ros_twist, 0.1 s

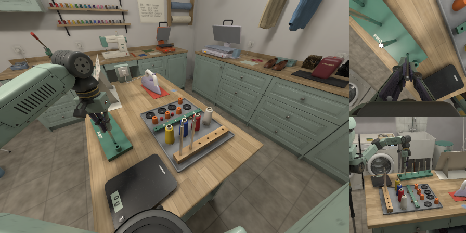R 663 84 1014, 0 0 -100, -42 -91 0, 6. Base. Head -24 40. Camera 234 -34 1357, 70 -31 -64, -40 -91 0

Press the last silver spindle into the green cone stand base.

twist: {linear: {x: 0.004, y: -0.001, z: -0.029}, angular: {x: 0.00, y: 0.00, z: 0.00}}
gripper: {position: 0.000}
cmd_vel: {linear: {x: 0.000, y: 0.000}, angular: {z: 0.00}}
head: {pan: 0.00, tilt: 0.00}
